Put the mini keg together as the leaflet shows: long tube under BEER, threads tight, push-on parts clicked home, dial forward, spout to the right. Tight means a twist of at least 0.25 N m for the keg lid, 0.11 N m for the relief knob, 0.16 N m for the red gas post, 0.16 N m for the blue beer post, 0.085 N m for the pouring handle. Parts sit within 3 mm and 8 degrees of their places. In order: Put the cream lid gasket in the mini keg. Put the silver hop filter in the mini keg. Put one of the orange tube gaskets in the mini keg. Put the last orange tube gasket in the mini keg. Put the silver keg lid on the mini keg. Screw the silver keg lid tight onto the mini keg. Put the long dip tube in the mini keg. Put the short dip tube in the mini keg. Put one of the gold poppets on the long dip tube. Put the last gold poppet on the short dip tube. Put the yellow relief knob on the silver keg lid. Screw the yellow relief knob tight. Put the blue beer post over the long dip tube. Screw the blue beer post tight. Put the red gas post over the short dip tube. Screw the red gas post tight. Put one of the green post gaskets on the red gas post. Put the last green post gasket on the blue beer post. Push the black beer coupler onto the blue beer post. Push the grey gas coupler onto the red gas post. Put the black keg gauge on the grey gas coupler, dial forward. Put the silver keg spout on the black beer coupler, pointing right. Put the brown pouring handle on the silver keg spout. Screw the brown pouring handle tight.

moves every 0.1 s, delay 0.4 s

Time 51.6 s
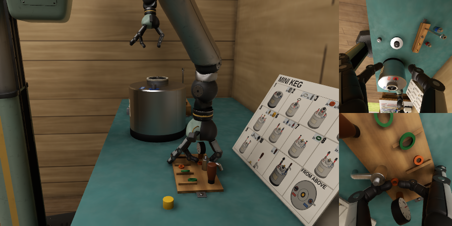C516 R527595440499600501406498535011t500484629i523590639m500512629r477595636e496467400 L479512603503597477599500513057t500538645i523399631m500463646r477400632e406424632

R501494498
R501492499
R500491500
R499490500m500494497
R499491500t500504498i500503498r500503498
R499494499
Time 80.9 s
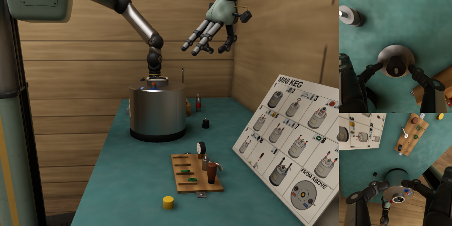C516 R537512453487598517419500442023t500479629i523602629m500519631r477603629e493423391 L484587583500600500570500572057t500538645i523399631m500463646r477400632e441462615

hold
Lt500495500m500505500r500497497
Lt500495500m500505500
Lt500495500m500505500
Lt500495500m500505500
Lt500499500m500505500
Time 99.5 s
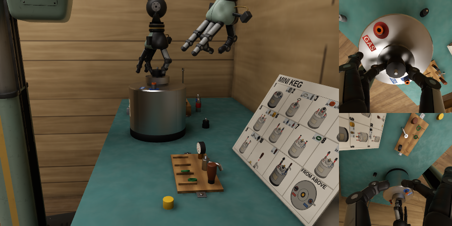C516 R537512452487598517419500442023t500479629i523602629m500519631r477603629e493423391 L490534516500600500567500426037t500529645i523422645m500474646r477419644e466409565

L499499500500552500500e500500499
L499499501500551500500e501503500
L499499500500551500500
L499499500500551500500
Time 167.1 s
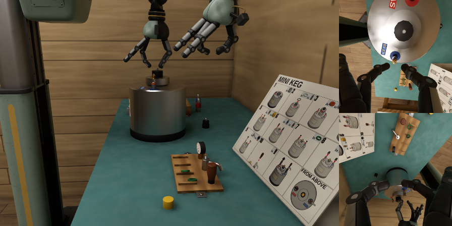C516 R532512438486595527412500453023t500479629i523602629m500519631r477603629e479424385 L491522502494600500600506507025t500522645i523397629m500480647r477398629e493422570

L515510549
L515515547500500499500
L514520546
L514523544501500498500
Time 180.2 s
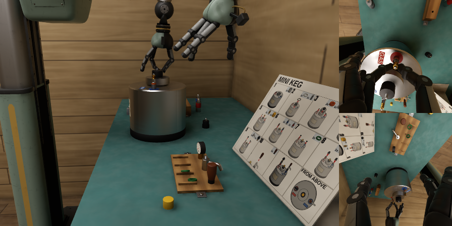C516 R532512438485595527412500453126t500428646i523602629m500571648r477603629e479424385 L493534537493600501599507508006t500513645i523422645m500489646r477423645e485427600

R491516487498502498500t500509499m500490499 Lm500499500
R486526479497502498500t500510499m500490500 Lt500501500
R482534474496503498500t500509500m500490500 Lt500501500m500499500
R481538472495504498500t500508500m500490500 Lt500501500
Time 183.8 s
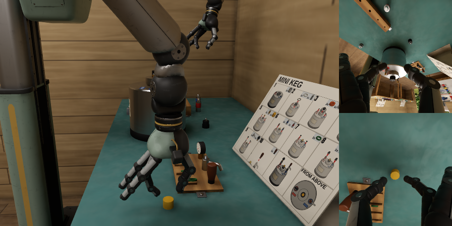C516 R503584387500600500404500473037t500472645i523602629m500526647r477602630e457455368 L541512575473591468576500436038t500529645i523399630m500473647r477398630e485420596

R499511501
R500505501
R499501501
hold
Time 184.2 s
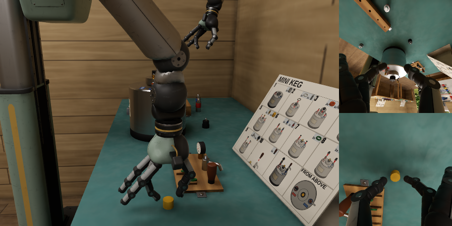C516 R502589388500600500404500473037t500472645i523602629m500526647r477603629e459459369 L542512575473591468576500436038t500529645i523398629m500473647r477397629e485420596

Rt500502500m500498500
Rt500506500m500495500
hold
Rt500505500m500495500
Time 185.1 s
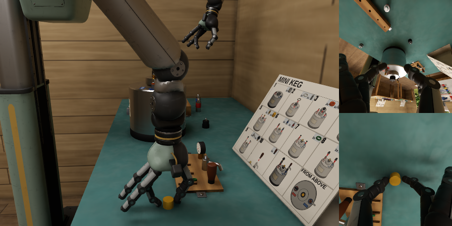C516 R502592388500600500404500473025t500478645i523602629m500520647r477603629e460460370 L541512575473591468576500436038t500529645i523398629m500473647r477397629e485420596

Rt500514494i500494505m500478490r500494505
Rt500515494i500494505m500478491r500494505
Rt500515494i500494505m500478491r500494505
Ri500494505r500494505
Ri500493504r500493505
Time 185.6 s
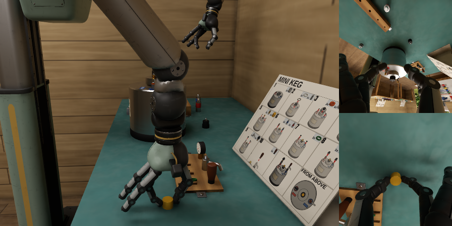C516 R502592388500600500404500473021t500480645i523600631m500518646r477601630e460460370 L541512575473591468576500436038t500529645i523398629m500473647r477397629e485420596

Ri500493504r500494504
Ri500493504
R499498500i500493504r500495503
R499493500i500493504r500495503
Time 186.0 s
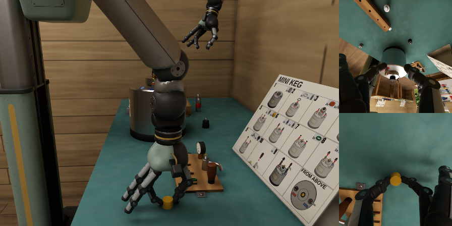C516 R502592388500600500404500473020t500481645i523592638m500518646r477593637e460460370 L541512575473591468576500436038t500529645i523398629m500473647r477397629e485420596

R499487501i500493504r500495503
R499484501
R499485501
R500491500
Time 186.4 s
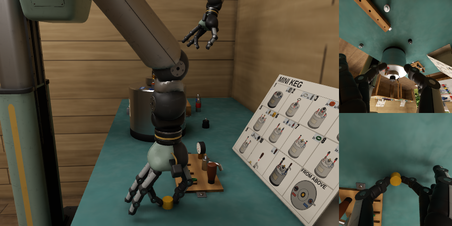C516 R502591388500600500404500473020t500481645i523583642m500518646r477587641e459460369 L542512575473591468576500436038t500529645i523398629m500473647r477397629e485420596

R499497500
hold
hold
R499491501
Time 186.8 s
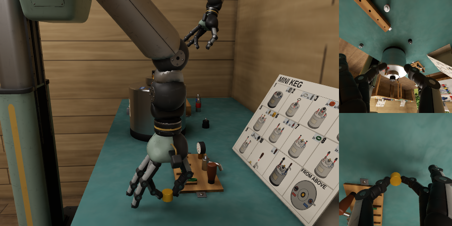C516 R502586388500600500404500473020t500481645i523579645m500518646r477584643e457457368 L541512575473591468576500436038t500529645i523398629m500473647r477397629e485420596

R499482502
R499469507
R498459514
R497458525500502500500
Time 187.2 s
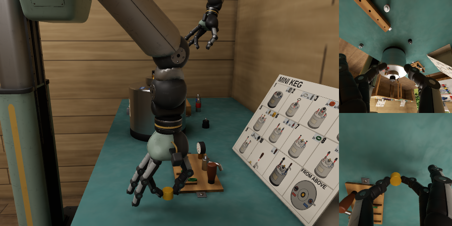C516 R502583388500600500404500473020t500481645i523579645m500518646r477584643e456456367 L542512575473591468576500436038t500529645i523398629m500473647r477397629e486420596

R496463535500503501500
R496469543500504501500
R496475548500505500500e520495509
R495478549500504501500
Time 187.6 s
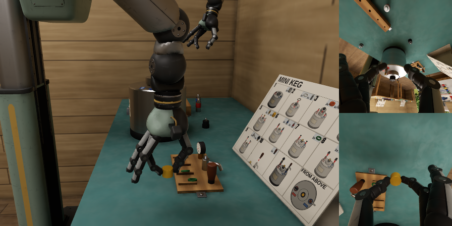C516 R501567396500600500403500475020t500481645i523579645m500518646r477584643e451451364 L541512575473591468576500436038t500529645i523398629m500473647r477397629e485420596

R495478550500504501500
R494479550500504501500
R494479549500504500500
R495479549500504500500
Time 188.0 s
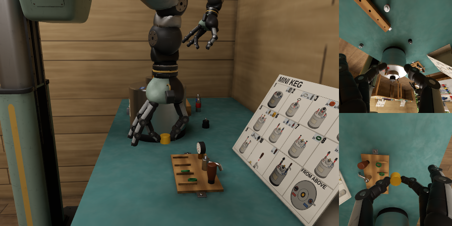C516 R500557414500600500402500480020t500481645i523579645m500518646r477584643e457449367 L542512575473591468576500436038t500529645i523398629m500473647r477397629e486420596

R495479550499504501500e539493530
R495479550499504501500e541484535
R495479549500504501500e539477540 Le503502495
R494479549500505500500e536475544
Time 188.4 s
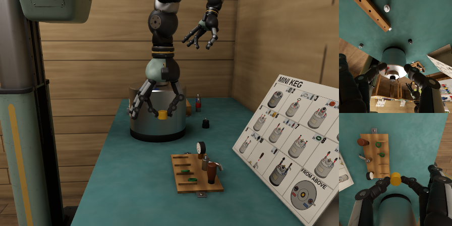C516 R498547438500600500401500487020t500481645i523579645m500518646r477584643e470448375 L541512575473591468576500436038t500529645i523398629m500473647r477397629e485420596

R494479549500504500500e532476545
R495479549500504501500e528476548
R495479549500504501500e524478549
R495479548500504500500e518474550
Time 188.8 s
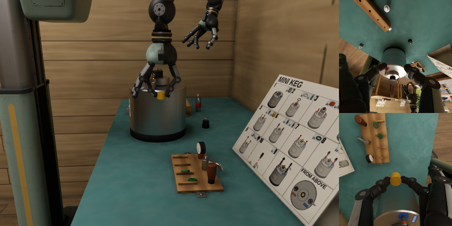C516 R497539457500600499400500493020t500481645i523579645m500518646r477584643e487439392 L542512576473591468576500435038t500529645i523398629m500473647r477397629e485420596

R495479548500504500500e514477550
R494479548500504500500e511486546
R495479548500504500500e507482546
R495479548500504501500e502477548
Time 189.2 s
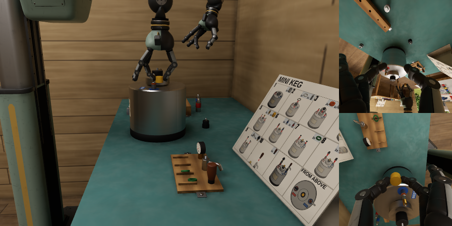C516 R495529482499600499400499500020t500481645i523579645m500518646r477584643e498428414 L542512576473591468576500436038t500529645i523398629m500473647r477397629e485420596

R495480547500504501500e499481546
R495484540500504500500
R496489531501503500500
R498499520501502500500
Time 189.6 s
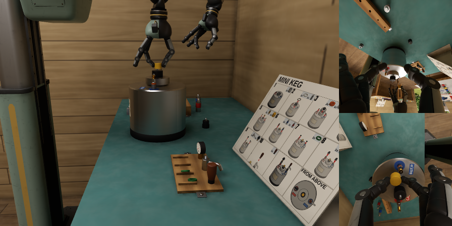C516 R493521501499600498400499505020t500481645i523579645m500518646r477584643e501419436 L542512576473591468576500435038t500529645i523398629m500473647r477397629e485419596

R498510510
R499514504
R499513501
R499507499
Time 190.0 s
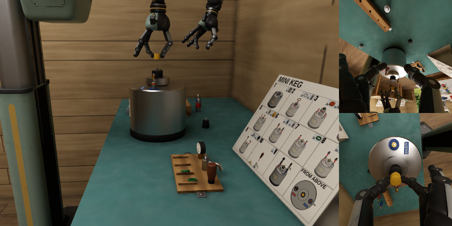C516 R491517516498600498401498510020t500481645i523579645m500518646r477584643e500417449 L541512576473591468576500436038t500529645i523398629m500473647r477397629e485420596

R498502499
hold
hold
hold
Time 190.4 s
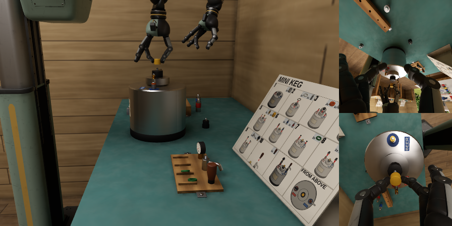C516 R492522517498600499401498510020t500481645i523579645m500518646r477584643e501420452 L542512576473591468576500436038t500529645i523398629m500473647r477397629e485420596

hold
R499499498
R499499497
hold
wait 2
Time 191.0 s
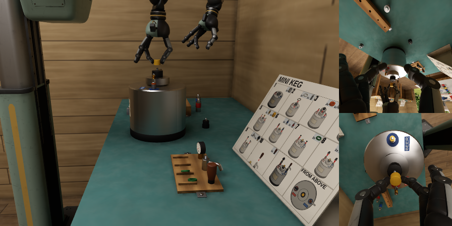C516 R491522517498600499401498510020t500481645i523579645m500518646r477584643e501420451 L541512576473591468576500436038t500529645i523398629m500473647r477397629e485420596

R500502498500500499500
R500505497
R499506497
R499505497501500499500
R499504498
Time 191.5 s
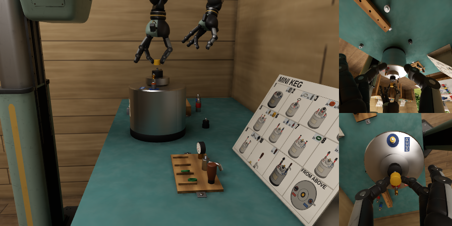C516 R492523516499600499401499510020t500481645i523579645m500518646r477584643e501421451 L541512576473591468576500436038t500529645i523398629m500473647r477397629e485420596

R499504498
hold
hold
hold
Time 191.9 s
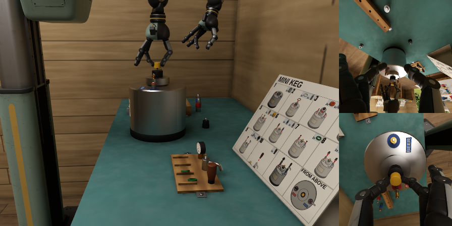C516 R492526516500600499401500510020t500481645i523579645m500518646r477584643e502422451 L541512576473591468576500436038t500529645i523398629m500473647r477397629e485420596

R499502499
R499504499500504500500
R500503498500522500500
R500501498500542499500e502509497
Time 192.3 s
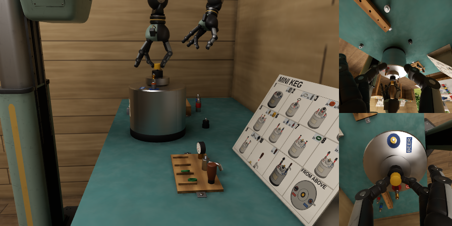C516 R492526516500600499401500510020t500481645i523579645m500518646r477584643e502423451 L541512576473591468576500436038t500529645i523398629m500473647r477397629e485420596

R499501498500551499500e501507499
R499501498500553500500e500500499
R500501498499553500500
R499501498499553500500e501505499
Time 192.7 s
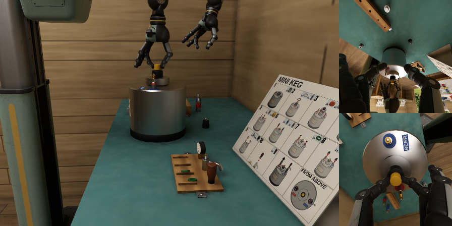C516 R492527516500600500409500541020t500481644i523579645m500518646r477584643e502425450 L541512576473591468576500436038t500529645i523398629m500473647r477397629e485420596

R499501498500553500500e499498501
R499501498500553500500
R499501498499554500500e501505500
R499501498499554500500e500499501
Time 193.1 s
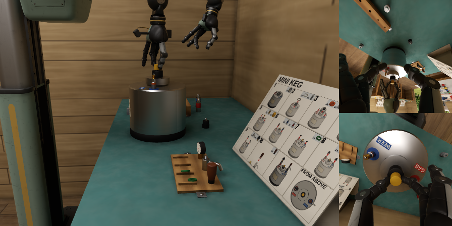C516 R492527516500600500466500594020t500481644i523579645m500518646r477584643e503426450 L541512576473591468576500436038t500529645i523398629m500473647r477397629e485420596

R499501498499553500500e500500501
R499501498499549500500t500511496m500483493r500499500
R500501499500531500500t500504499m500494498
R500501499t500499500m500500501r500501500
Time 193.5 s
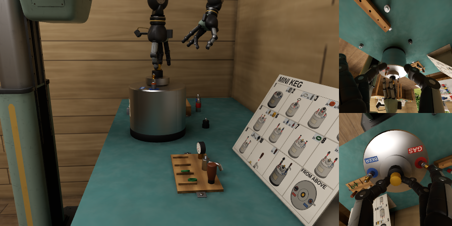C516 R492527516500600500554500584020t500481644i523579645m500518646r477584643e503426450 L541512576473591468576500436038t500529645i523398629m500473647r477397629e485420596

Rm500501501r500501500
Rm500501500
Rt500499500m500501500
R499500499t500498500m500503500
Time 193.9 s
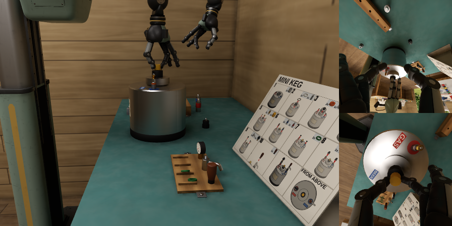C516 R492527516500600500580500559023t500479645i523579645m500519647r477585643e503428449 L541512576473591468576500436038t500529645i523398629m500473647r477397629e485420596

Rt500497500m500503500
hold
Ri500502499r500502499
R498499499500497500500t500499500i500512493r500509494
R498499499500478500500t500499500i500514492r500513491
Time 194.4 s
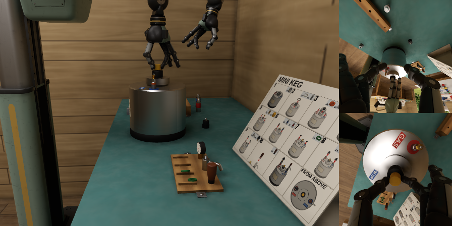C516 R492527515500600500580500559027t500477645i523579645m500522647r477584643e503428449 L541512576473591468576500436038t500529645i523398629m500473647r477397629e485420596

R499499499500458499500i500514492m500501500e498489504
R499499499501449500500t500499500i500513491r500509493
R499499499501447500500i500510492r500508494
R499499499501447500500e496487505
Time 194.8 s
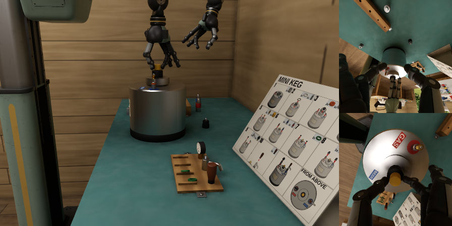C516 R492527515500600500577500564030t500476645i523585642m500523647r477588640e503427449 L541512576473591468576500436038t500529645i523398629m500473647r477397629e485419596

R499499499500448500500i500503497
R498499499500448500500i500504496r500501499
R498499499501447500500i500504496r500502498e496488505
R499499499501448500500i500503498
